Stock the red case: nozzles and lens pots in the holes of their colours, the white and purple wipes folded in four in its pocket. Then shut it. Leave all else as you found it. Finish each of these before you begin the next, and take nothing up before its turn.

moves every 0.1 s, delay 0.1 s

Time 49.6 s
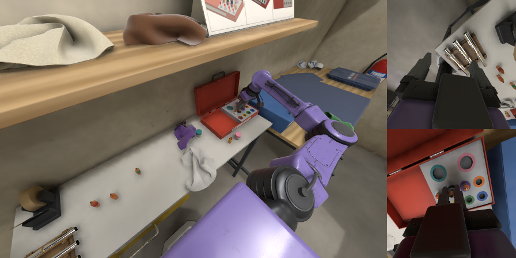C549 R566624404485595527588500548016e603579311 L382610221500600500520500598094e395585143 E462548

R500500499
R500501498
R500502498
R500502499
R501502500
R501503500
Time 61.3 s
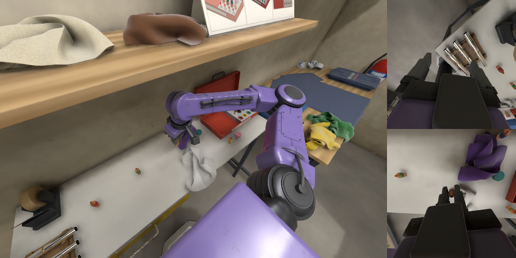C549 R481610332481597515565501576016e572564336 L382610221500600500520500598094e395585143 E462548

R550500541500504499500e544515473
R551501541500505499500
R551501540500504500500
R551501540500505500500
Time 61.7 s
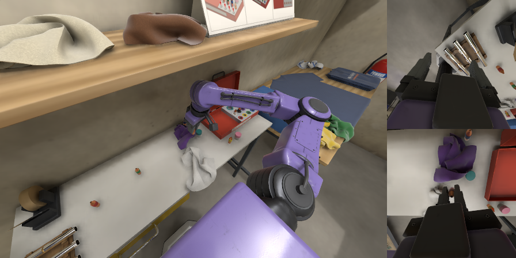C549 R498610347482597516569501572016e588569327 L382610221500600500520500598094e395585143 E462548

R551500540500504499500
R551500540501504499500
R550500540501504499500
R551501540501505499500
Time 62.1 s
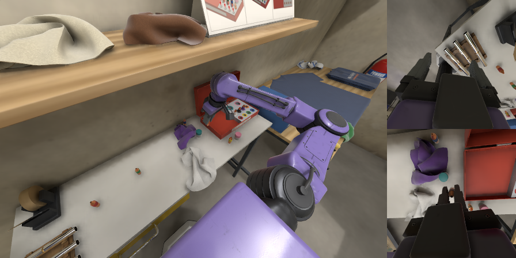C549 R516610361483597517572501569016e599574317 L382610221500600500520500598094e395585143 E462548

R550501539500505500500e511504486
R551501539500504500500e508502488
R551500539500504500500
R551500540501504499500
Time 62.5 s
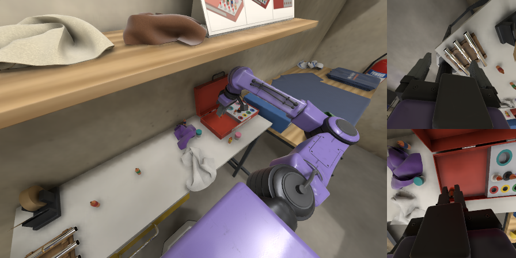C549 R534611376483597518576501565016e603576311 L382610221500600500520500598094e395585143 E462548

R550500540501505499500
R550500540501505499500
R550500539500504500500
R550500539500504500500
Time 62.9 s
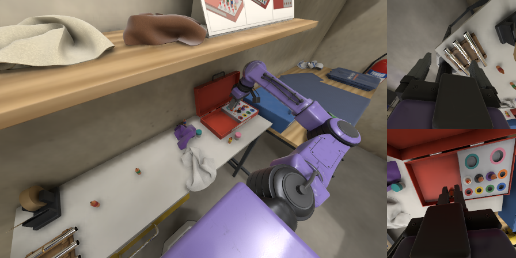C549 R552611390485597519579501561016e604577310 L382610221500600500520500598094e395585143 E462548

R550500539500504500500
R550500540501505499500
R549500540501504499500
R547503538501504499500
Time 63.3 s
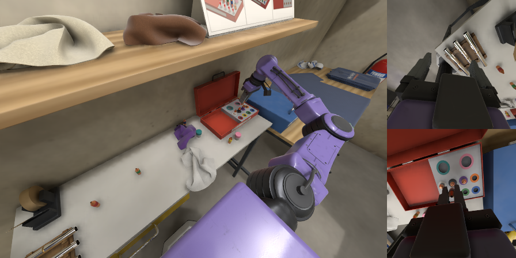C549 R569611404485597519582502557016e601576314 L382610221500600500520500598094e395585143 E462548

R537516530501503499500
R525528520501503499500
R512532510
R505527504
